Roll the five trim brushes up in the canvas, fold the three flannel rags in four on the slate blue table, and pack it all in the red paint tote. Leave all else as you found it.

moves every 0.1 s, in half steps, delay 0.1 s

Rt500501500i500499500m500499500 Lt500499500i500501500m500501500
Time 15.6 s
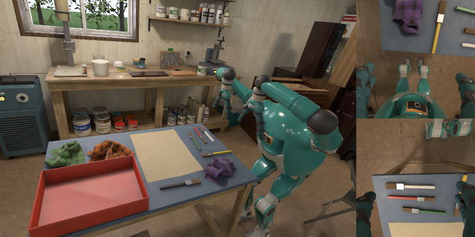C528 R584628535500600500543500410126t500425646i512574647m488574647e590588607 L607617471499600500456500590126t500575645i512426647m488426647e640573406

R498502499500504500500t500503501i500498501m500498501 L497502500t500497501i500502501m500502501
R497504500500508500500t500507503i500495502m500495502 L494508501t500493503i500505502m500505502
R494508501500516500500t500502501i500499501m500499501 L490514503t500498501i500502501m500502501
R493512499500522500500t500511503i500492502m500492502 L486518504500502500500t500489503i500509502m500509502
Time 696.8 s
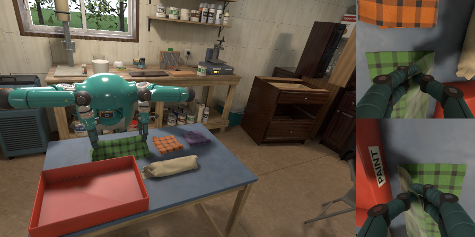C528 R415652448521597488457521588000t500494646i512502647m488504648e330598442 L470652475506598480542479412000t500504645i512498647m488498647e526605529

R487518520496502499500 L490518523497500498500
R487518523497500498500 L487518523496500499500
R488520521495498496500 L487518523496500499500
R490520523494500498500 L490518523494500498500
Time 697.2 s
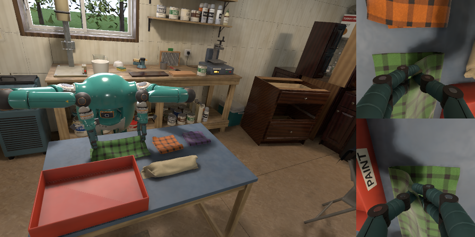C528 R412656452523596485458524588000t500494646i512502647m488504648e327599442 L468656480507597477542476413000t500504645i512498647m488498647e527606530

R490520523496500499500 L490520523
R490520523496500499500e494496501 L490520523497500498500
R489520520496500499500e497498500 L488518521495500496500
R489518520497500498500 L488518521494500498500
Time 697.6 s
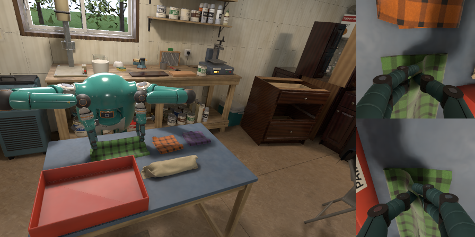C528 R410661457525595481458528586000t500494645i512502647m488504648e326600442 L465661485509596473541472414000t500504645i512498647m488498647e527608531

R491518518497500498500 L485518519497504498500e497546485
R494512513 L484514510498508496500e486618463
R498508509497500500500 L492508507498502499500e474672462
R498506506 L507508508500492503500e469658481
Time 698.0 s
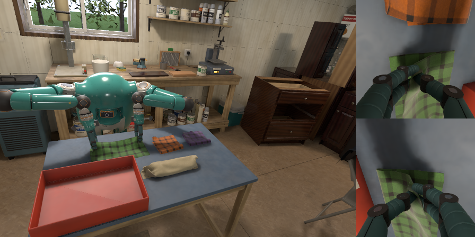C528 R408664460526594479459530586000t500494645i512502647m488504648e326601442 L462664487510595471537469413000t500504645i512498647m488498647e526620527

L511504506500492503500e481584498
Le490526500
hold
hold
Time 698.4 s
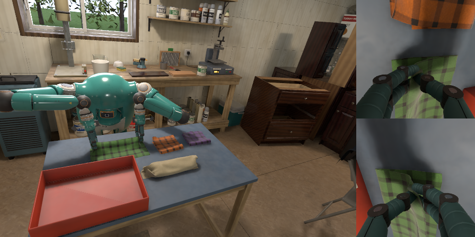C528 R408664461526594478459531586000t500494645i512502647m488504648e326601442 L463664488510595471541469414000t500504645i512498647m488498647e522641525

hold
hold
B492500500
B479500500
B469500500
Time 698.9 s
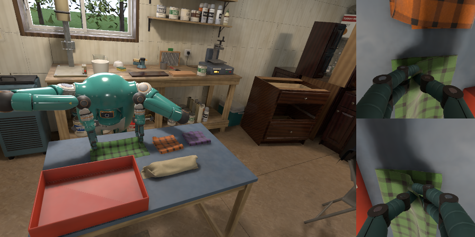C528 R408665462525594479459530586000t500494645i512502647m488504648e325601445 L463665489510595471541470414000t500504645i512498647m488498647e521641528

B471500500
B484500500
hold
hold
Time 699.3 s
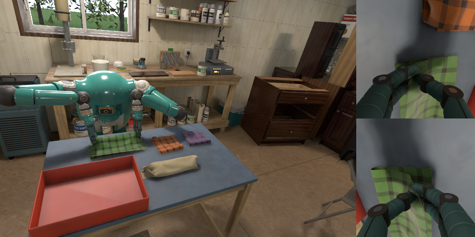C528 R403664473526594478459531585000t500494645i512502647m488504648e321601453 L458664500510595470541469414000t500504645i512498647m488498647e517641536

hold
hold
hold
hold
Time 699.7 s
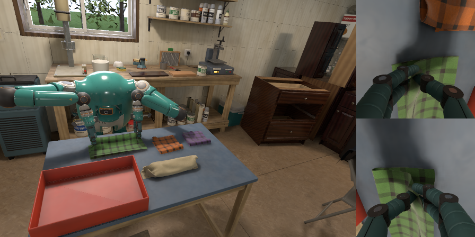C528 R404664471526594478459531586000t500494645i512502647m488504648e322601452 L459664499510595471541469414000t500504645i512498647m488498647e517641535

R500500500i500481490
R499500502t500519490i500486493m500484491 L502498501500498500500t500484491i500514492m500514492
R498500503t500503496i500500497m500498496 L500498503502498501500t500498497i500500497m500500497
R499502504502500501500t500499499i500504499m500502498 L499500504t500503500i500496499m500496499
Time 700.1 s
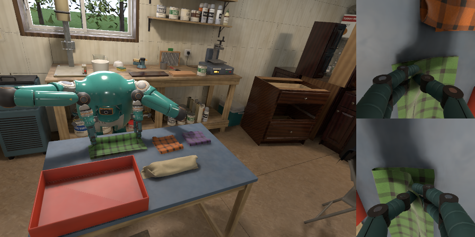C528 R403664472526594478459531586000t500494645i512502647m488504648e322601452 L459664499510595471542469414000t500504644i512498647m488497647e518641535

R498502506504500501500t500488501i500514501m500512499 L496504505503500502500t500514501i500486500m500486500
R498502506504500501500t500493501i500509501m500507499 L495504506504502501500t500510503i500492501m500492501
R497502508506500502500t500487501i500513501m500513500 L494504508504502501500t500514501i500486500m500487500e503492500
R495502509508500503500t500496500i500504500m500504500 L495502509506500502500t500505500i500495500m500495500e506484502
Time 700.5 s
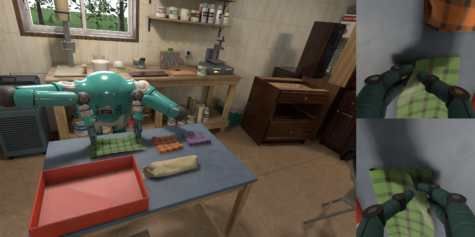C528 R403665473525595480458529586008t500487645i512512647m488512646e321601452 L458665500509596473542472414009t500514645i512488646m488488647e517641535

R495502509508500503500t500491500i500509500m500509501 L496500512508500503500t500508500i500491500m500491500e508482503
R494500511508500503500t500497500i500504500m500504501 L494500511508500503500t500503500i500496500m500496500e506482502
R496496512508500503500t500493500i500507500m500507500 L494496511508500503500t500506500i500494500m500493500e509482502
R496492512508500503500t500497500i500503500m500503500 L494492511509500505500m500496500e509478502
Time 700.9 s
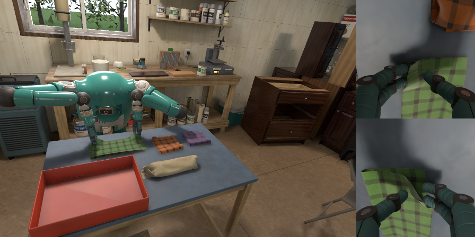C528 R402665475523596486458523588025t500478646i512520647m488520647e321601452 L457665502507597478542477412026t500522646i512479647m488479647e519637535

R494484511509500505500t500496500i500504500m500505500 L494484511509500505500t500504500i500496500m500496500e507466501
R495474509509500505500i500503500m500503500 L495474509508500503500e512454501
R497466508508500503500t500498500 L497464508506502502500e507442501
R498458506 L499458504506502502500e506440502
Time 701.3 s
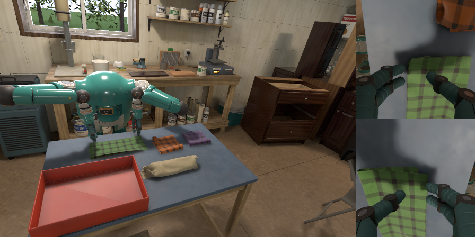C528 R401662477520598492457516589034t500474646i512525647m488525647e321599453 L456662505504599484543483411035t500526646i512475647m488475647e520630535

R500450503502500501500 L499450502e503436502
R499450502 L500450500e503438505
R500454500 L501454498e505444509
R500464500 L500464500e503452510
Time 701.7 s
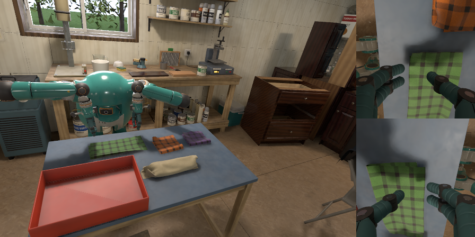C528 R400652478519598494457514589035t500473646i512526647m488526647e320594454 L456651505503599486543486411036t500527646i512474647m488474647e521617536

R500480500 L500480500e502472507
Le500490503
hold
hold
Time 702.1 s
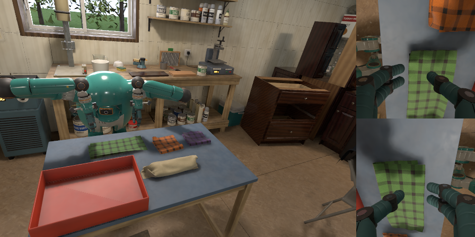C528 R400647478518598494457514589036t500473646i512526647m488526647e320592455 L456647505503599486543486411036t500527646i512474647m488474647e521610537

R514498498500494503500 L509496502499500504500t500501500i500499500m500499500
R530496498502488504500 L519490502498500509500
R548496497502482507500 L532488502499500514500t500501500i500499500m500499500
R559496496501476511500 L539486503498502519500t500502500i500498500m500498500
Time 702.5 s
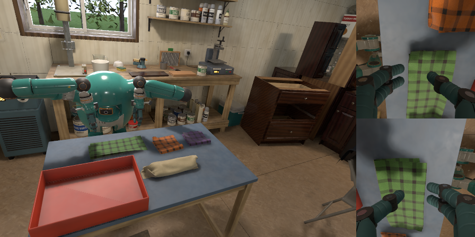C528 R403646478517598495453513587036t500473646i512526647m488526647e324592454 L457646506500599486543487411037t500527646i512474647m488474647e523610541

R567494496501474511500 L543484503497502520500
R567496496501474511500 L543486503497502520500t500502500i500498500m500498500
R564496497503472510500e582498499 L540488504498502522500
R564498497503472510500t500501500i500499500m500499500e579496504 L539488503499500520500t500502500i500498500m500498500
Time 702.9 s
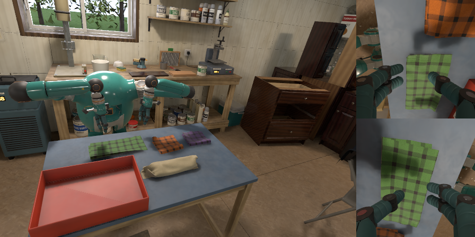C528 R417645477510600499437507577036t500473646i512526647m488526647e342593451 L465643506485598484543492410040t500529646i512472647m488472647e529610559

R564498500500474510500 L539488503498500519500t500501500m500499500
R564500500500474510500 L539490503497502520500t500501500m500498500
R562500498503474510500 L539492503498502522500t500501500i500499500m500499500
R564500500503474510500 L539494503498502522500i500499500m500499500
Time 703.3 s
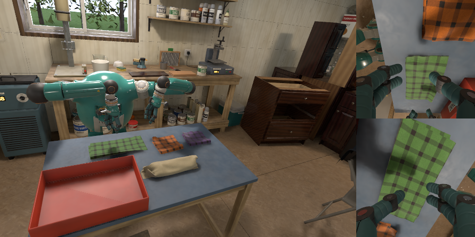C528 R432645477500600502421499561034t500474646i512525647m488525647e363593454 L474640507468593483543498410044t500531646i512470647m488470647e530607579

R566502501501472506500 L539494503494500521500t500501500i500499500m500499500
R568504501499470502500e567500525 L539494503492500519500t500501500i500499500
R570510502500470500500 L539494503489500520500t500501500i500499500m500499500
R574514503500470500500 L539496503489500520500t500501500i500499500m500499500
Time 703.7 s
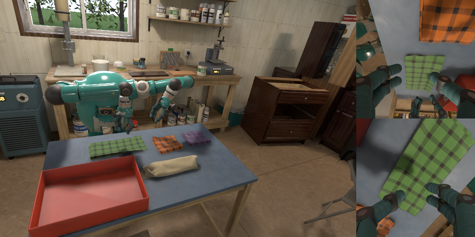C528 R445645477496600502411496545034t500474646i512525647m488525647e375594457 L481638507456587480543501410045t500532646i512469647m488469647e528601589

R574518503500470500500 L537498501489500520500t500501500i500499500m500499500
R572522503500470500500 L536498500491500521500t500501500i500499500m500499500
R564526502500470500500 L534498502491500521500t500501500i500499500m500499500
R556528503500470500500 L532500502489500520500t500501500i500498500m500499500
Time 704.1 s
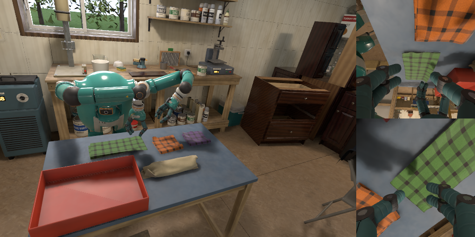C528 R460649478495600502403495524034t500474646i512525647m488525647e390598465 L489637507443578473543500410047t500533646i512469647m488468647e523592597

R543530503500470500500 L530500501489500520500t500501500m500499500
R530534504498472499500 L527500501489500520500i500499500
R520544503498482499500e514516511 L523502500492500517500
R510550503 L518502499496500512500
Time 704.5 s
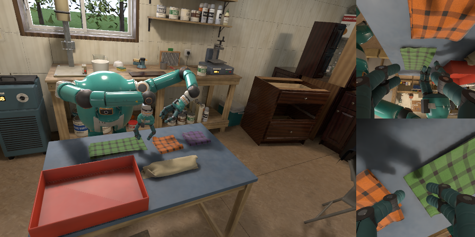C528 R470656478494600500400494502034t500474646i512525647m488525647e400603472 L495636508432566467544500410049t500534646i512467647m488468647e522590599

R504546501 L513502500495502509500
R502538501 L510500500498502506500
R502522501 L504500501500500503500
hold
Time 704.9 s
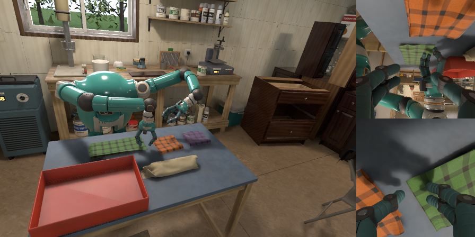C528 R472666479494600500400494499034t500474646i512525647m488525647e401608472 L499636507427559465543500410049t500534646i512467647m488468647e523592599

hold
hold
R497506495
R495510491
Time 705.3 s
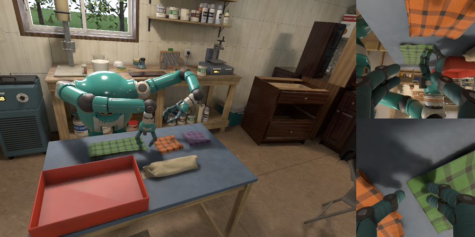C528 R472667479495600500400495499034t500474646i512525647m488525647e401608471 L498636508427559465543500410049t500534646i512467647m488468647e523592599

R496512492
R500510497
R501510498
R500508500
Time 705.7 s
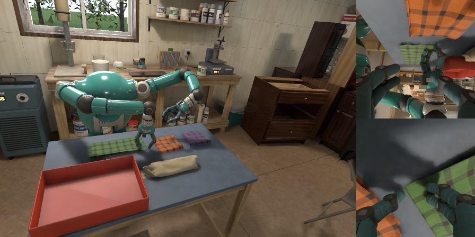C528 R471669478494600500400494499034t500474646i512525647m488525647e400609471 L498636507427559465543500410049t500534646i512467647m488468647e523592599

R500504500
hold
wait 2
R500502500
R500504500
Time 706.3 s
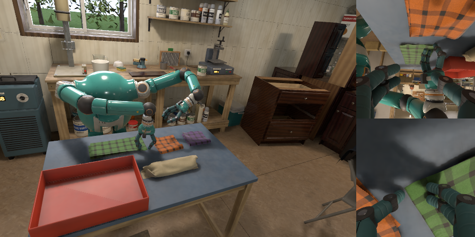C528 R471670478494600500400494499034t500474646i512525647m488525647e400610471 L498636508427559465543500410049t500534646i512467647m488468647e523592599

hold
hold
R500504500
hold
R500506500t500499500
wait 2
R502506501t500499501i500499500m500499500
Rt500504499i500496499m500496499
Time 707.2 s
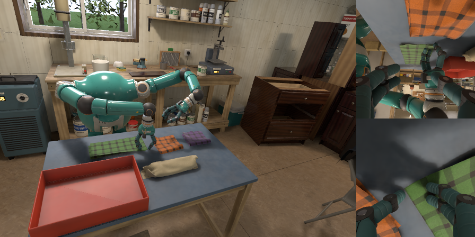C528 R472670478495600500400495499033t500475645i512525647m488525647e400610471 L498636508427559465543500410049t500534646i512467647m488468647e523592599

R504506501500500503500t500511497i500490497m500490497
R504506501t500513496i500489497m500489497
R504506501t500518494i500486496m500486496
Rt500517493i500486495m500486495
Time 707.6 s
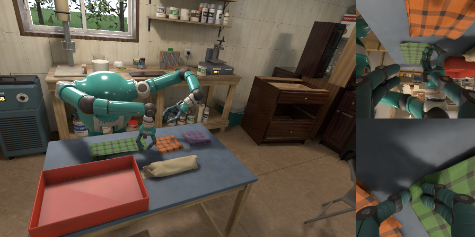C528 R472671478494600500400494499013t500486642i512516645m488516644e402611472 L498636508427559465543500410049t500534646i512467647m488468647e523592599

R503502500t500513495i500487496m500488496
R506500499t500506498i500492498m500492498
R506500499500500503500t500502501i500496500m500496500
R504500501t500501501i500497500m500496500
